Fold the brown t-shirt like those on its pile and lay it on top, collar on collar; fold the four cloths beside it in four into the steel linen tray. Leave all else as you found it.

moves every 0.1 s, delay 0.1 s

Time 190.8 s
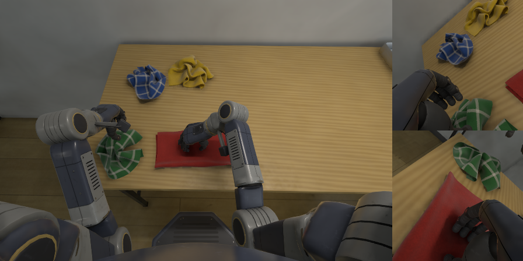C560 R493665325499600500400499499031t515525624i521571625m504572624r488569621l472571609e530628256 L434633328500600500497500400040t515481624i521426625m504426625r488425621l473423609e444630244 E500560

Rt504534487i500481495m500490498r500498500l500498500
Rt503529488i499481495m500489498r500496500l500496500
Ri499484495m500491498r500495501l500495500
Rt502517492i499483495m500492498r500496501l500495500
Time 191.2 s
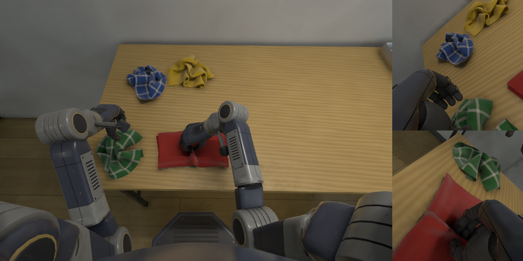C560 R493665325499600500400499499004t517545619i520564624m504565623r488565621l472568609e530628256 L434633328500600500497500400040t515481624i521426625m504426625r488425621l473423609e444630244 E500560

Rt502518491i500482494m500491498r500496500l500496500
Rt503519490i500481494r500496500l500496500
Rt503520490m501491498r500496500
Ri499481493m501491497l500498500
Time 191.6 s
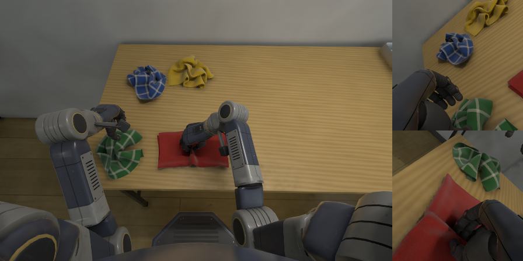C560 R493665326499600500400499499003t517545619i521564625m504563624r488561622l472563609e530628256 L434633328500600500497500400040t515481624i521426625m504426625r488425621l473423609e444630244 E500560

Rt502521489i499480493m500490497r500497500l500498500
Rm500490497
Rt503521489i499479493l500498500
Rt503522488m501490496r500498499
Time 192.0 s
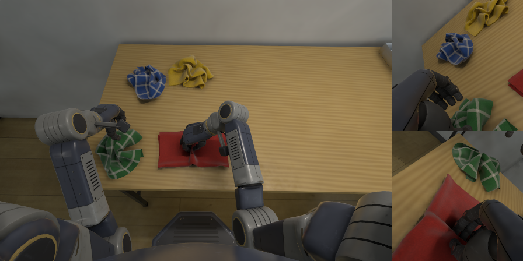C560 R493665326499600500400499499003t517545620i521563625m504562624r487559622l472560609e530628256 L434633328500600500497500400040t515481624i521426625m504426625r488425621l473423609e444630244 E500560

Rt503523488i499479492m500490496r500497499
Rm500489496l501499500
hold
Ri500478492
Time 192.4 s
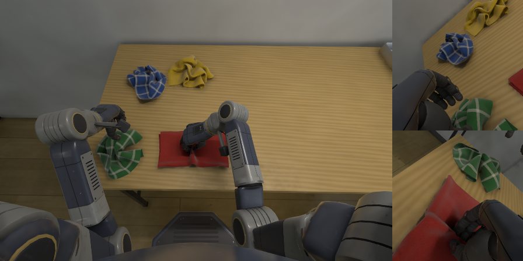C560 R493665325499600500400499499002t516545620i520563625m503562624r487558622l473559609e530628256 L434633328500600500497500400040t515481624i521426625m504426625r488425621l473423609e444630244 E500560

Rl500499500
hold
Rt503524487r500498500
Rm501489496
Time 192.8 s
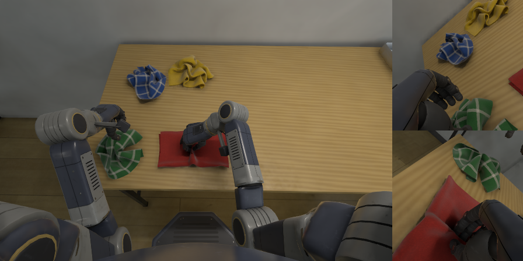C560 R493665325499600500400499499002t516545620i520563625m503561625r487557622l473558609e530628256 L434633328500600500497500400040t515481624i521426625m504426625r488425621l473423609e444630244 E500560

Ri500478491
Rl500499500
R503502499
R503497499
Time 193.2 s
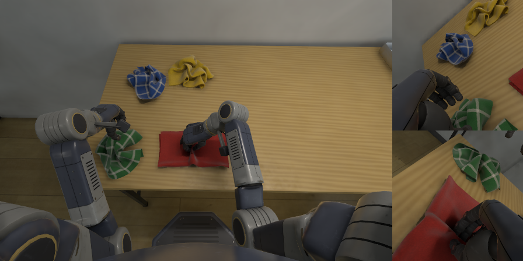C560 R493665325499600500400499499002t516545620i519563625m503561625r487557622l472557609e530628256 L434633328500600500497500400040t515481624i521426625m504426625r488425621l473423609e444630244 E500560

R503490500i501477491
R502483499 L501499499
R501478498t503525487m501489496
R500475499m501488495r500498500
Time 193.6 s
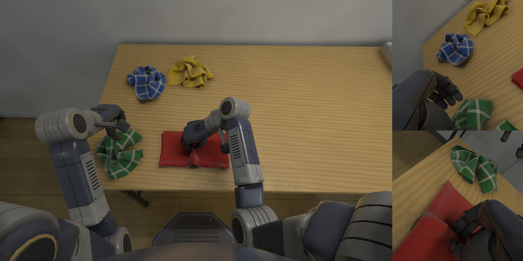C560 R494659325500600500400500499002t518545620i524562626m504561625r487556622l472557609e529627256 L434633327500600500497500400040t515481624i521426625m504426625r488425621l473423609e444630244 E500560

R500474500t502526486i496478491l500499500e489495507
R500475499i496477491
R500475499m500487495
R501475499r500499500l500499500
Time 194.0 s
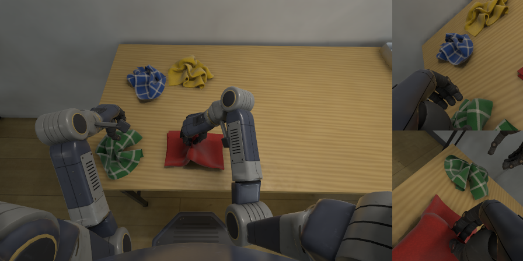C560 R494648325500600500400500499001t517545621i523562626m504561626r487555622l472556609e525626259 L434633327500600500497500400040t515481624i521426625m504426625r488425621l473423609e444630243 E500560

R500475500t503527485i497476490r500498500
R500475499500501500500m501487494l500499500
R502475499500505502500l500499500
R503476500500509504500
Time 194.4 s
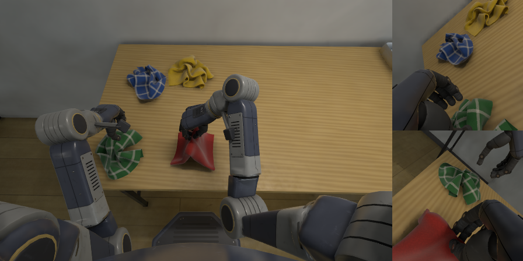C560 R494637325499600500400499502001t517545621i521562626m504560626r487554622l472555609e522624263 L434633327500600500497500400040t515481624i521426625m504426625r488425621l473423609e444630243 E500560

R505478500500511504500i498475490
R506481500500511504500
R505485500500508504500
R504489500501506503500t503528484m500486494r500498499l500499500
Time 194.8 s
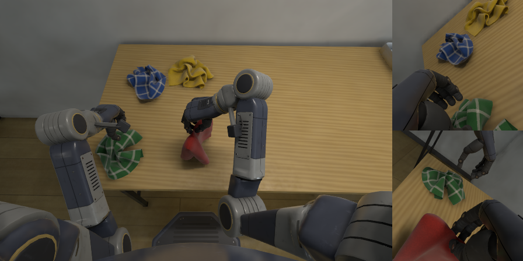C560 R495629325493600501402493517001t517544621i523561627m504560626r487554622l472555609e522624263 L434633327500600500497500400040t515481624i521426625m504426625r488425621l473423609e444630243 E500560

R503494500e496499500
R501498499500501500500
Rt503529484
hold
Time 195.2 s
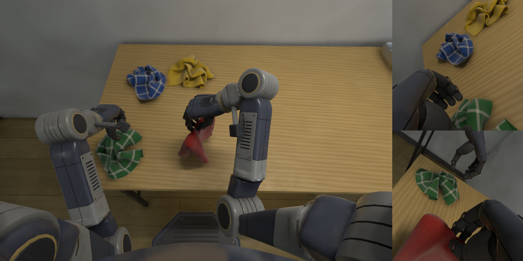C560 R496627326492600501402492520001t517544621i523561627m503560626r487553622l472554609e521623263 L434633327500600500497500400040t515481624i521426625m504426625r488425621l473423609e444630243 E500560

R501500499
Ri496475489
hold
hold
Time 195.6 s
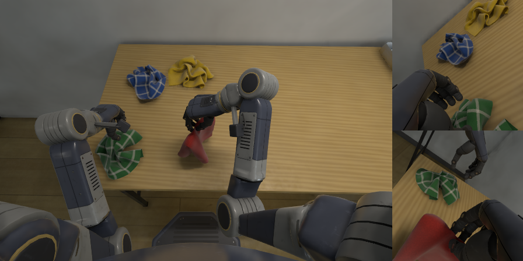C560 R496627326492600501402492520001t517544622i527559626m503560626r487553622l472554609e521623263 L434633327500600500497500400040t515481624i521426625m504426625r488425621l473423609e444630244 E500560

Rt503530483i492477490m502485493r501498500l500499500
Ri491479491
hold
Ri493478490r500499500
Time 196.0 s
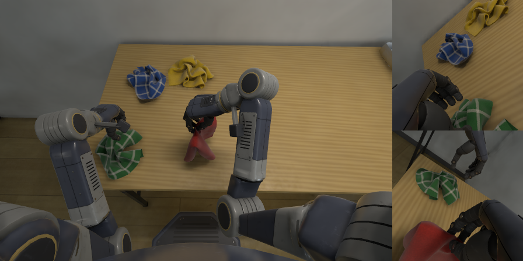C560 R496627326492600501402492520000t515544622i526559626m505559626r488551622l472553609e521623263 L434633327500600500497500400040t515481624i521426625m504426625r488425621l473423609e444630243 E500560

hold
Rt505530483
Ri500475489
hold
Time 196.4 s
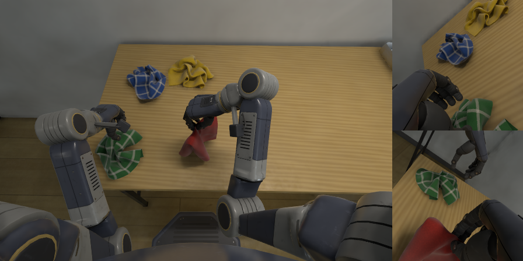C560 R496627326492600501402492520000t513544622i519560626m504559626r488551622l472553609e521623263 L434633327500600500497500400040t515481624i521426625m504426625r488425621l473423609e444630243 E500560

hold
hold
hold
hold
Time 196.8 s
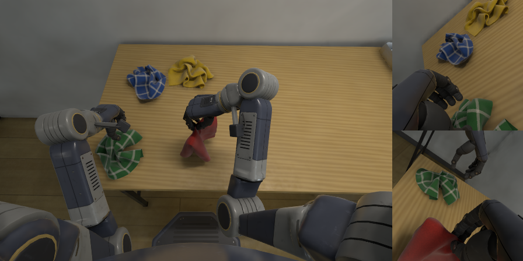C560 R496627326492600501402492520000t513544622i519560626m504559626r488551622l472553609e521623263 L434633327500600500497500400040t515481624i521426625m504426625r488425621l473423609e444630243 E500560

hold
hold
hold
hold
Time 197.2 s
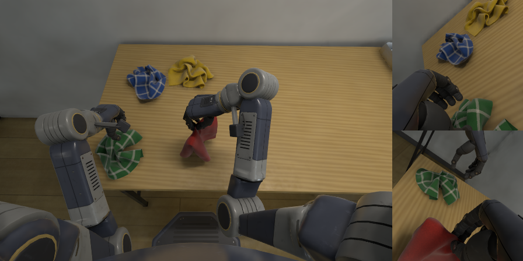C560 R496627326492600501402492520000t513544622i519560626m504559626r488551622l472553609e521623263 L434633327500600500497500400040t515481624i521426625m504426625r488425621l473423609e444630243 E500560

hold
hold
hold
hold
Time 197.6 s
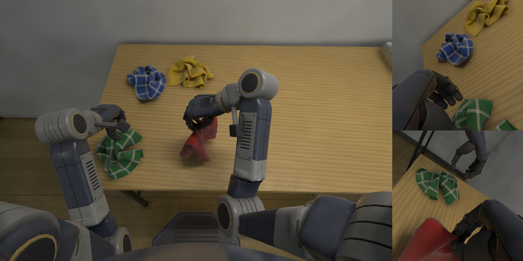C560 R496627326492600501402492520000t513544622i519560626m504559626r488551622l472553609e521623263 L434633327500600500497500400040t515481624i521426625m504426625r488425621l473423609e444630243 E500560

hold
hold
R503498500501503501500
R506496501501506502500
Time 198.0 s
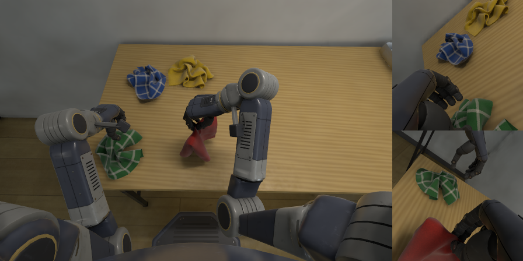C560 R496627326491600502403491522000t513544622i519560626m504559626r488551622l472553609e521623262 L434633327500600500497500400040t515481624i521426625m504426625r488425621l473423609e444630243 E500560

R509495503502508503500
R512495504503511503500
R515494505503513504500
R516493506504514505500
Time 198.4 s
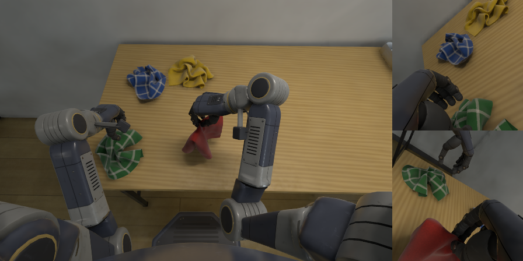C560 R501625328487599507408485536000t513544622i519560626m504559626r488551622l472553609e523625260 L434633327500600500497500400040t515481624i521426625m504426625r488425621l473423609e444630243 E500560

R516492507504515505500
R516493507504515505500
R517493507504515505500
R518493508504515505500
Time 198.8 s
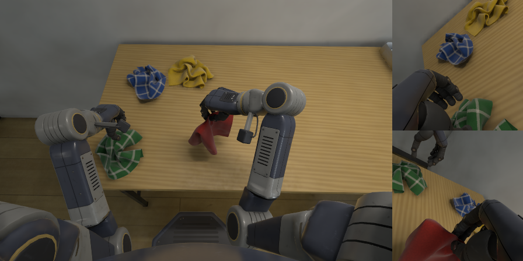C560 R508622332482597517420476554000t513544622i519559626m504560627r488552622l472553609e527627255 L434633327500600500497500400040t515481624i521426625m504426625r488425621l473423609e444630244 E500560

R518494508504515505500
R518494508504515505500
R518494509504515505500e507502490
R518494510504515505500e506502491
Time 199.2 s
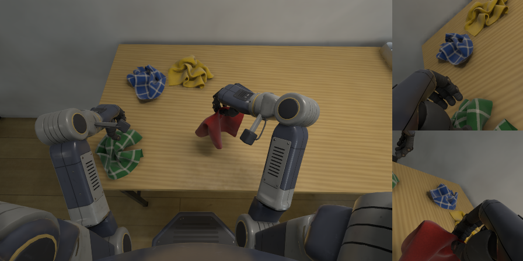C560 R515619337480594526436467569000t512545622i519559626m505560627r487552622l472553609e531629250 L434633327500600500497500400040t515481624i521426625m504426625r488425621l473423609e444630244 E500560

R518494510504515505500e510502490
R518495510504515504500e513502489
R519496510505514503500t508530483e517502488
R519495510506514503500l500499500
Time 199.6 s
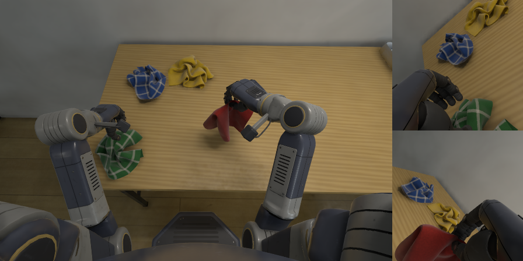C560 R523617342481591536454459579000t512545621i519559626m505560627r487552622l472553609e537630246 L434633327500600500497500400040t515481624i521426625m504426625r488425621l473423609e444630244 E500560

R519495511507514502500
R519495511508514501500
R519495512509514500500
R519495512509514500500
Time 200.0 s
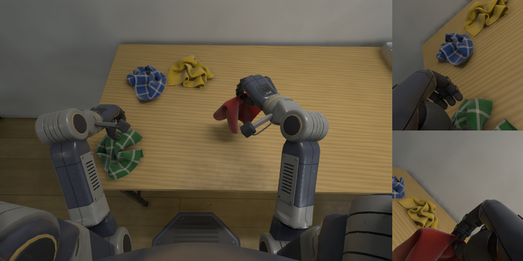C560 R532615348488586550472449582000t511545621i519558626m505560627r487552623l472552609e547630240 L434633327500600500497500400040t515481624i521426625m504426625r488425621l473423609e444630244 E500560

R520496513508514500500
R520496514508514500500
R520496515509514500500
R520496515509514500500m500484492
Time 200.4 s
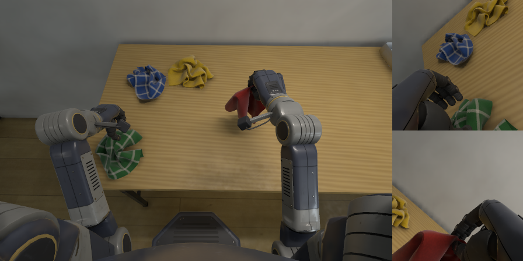C560 R541613355500579561489439579000t511545621i519558626m505560627r487553623l472552609e552630238 L434633327500600500497500400040t515481624i521426625m504426625r488425621l473423609e444630244 E500560

R521496515509514500500
R521496516509514500500r500497499
R522496517509514500500
R521496517509514501500
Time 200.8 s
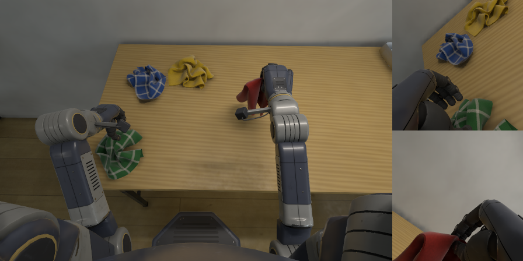C560 R551612362513571570505429571000t510545621i519558626m504560627r487552623l472552609e548630239 L434633327500600500497500400040t515481624i521426625m504426625r488425621l473423609e444630244 E500560

R523497518508514501500
R523497518508514500500
R521497517508513500500e467497517
R519497515507512500500
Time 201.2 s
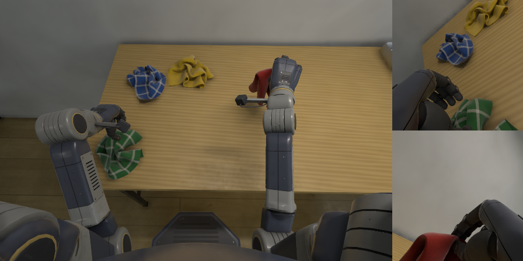C560 R561610371527562573519422559000t510546621i519558626m504561627r487552623l472552609e537630246 L434633327500600500497500400040t515481624i521426625m504426625r488425621l473423609e444630243 E500560

R515498512506509500500
R511499508504506499500
R505499504502504499500
hold
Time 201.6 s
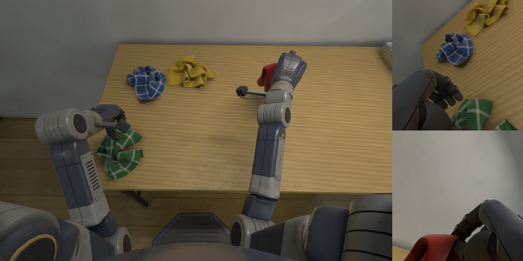C560 R566610375535558574524418552000t510546621i519558626m504561627r487552623l472552609e526627251 L434633327500600500497500400040t515481624i521426625m504426625r488425621l473423609e444630243 E500560

hold
R501499498
hold
B500498501
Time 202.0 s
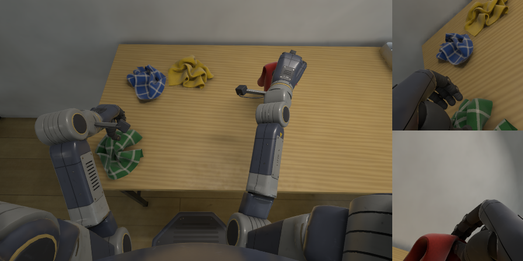C560 R566610375535558574524418552000t510546621i519558626m504561627r487552623l472552609e526627251 L434633327500600500497500400040t515481624i521426625m504426625r488425621l473423609e444630243 E500560

B499493502
B498488503
B497483504
B496478505
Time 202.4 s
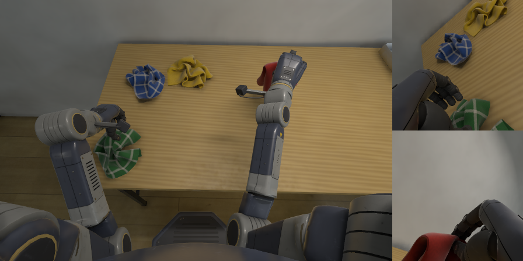C560 R566610375535558574524418552000t510546621i519558626m504561627r487552623l472552609e527627251 L434633327500600500497500400040t515481624i521426625m504426625r488425621l473423609e445630243 E500560

B496474506
B495470507
B495465509
B494460510
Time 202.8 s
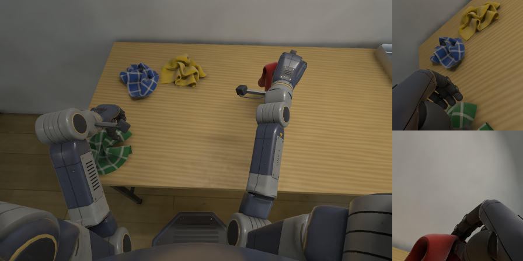C560 R566610375535558574524418552000t510546621i519558626m504561627r487552623l472552609e526627251 L434633327500600500497500400040t515481624i521426625m504426625r488425621l473423609e444630243 E500560

B493456511
B493453512
B493449513
B492446513
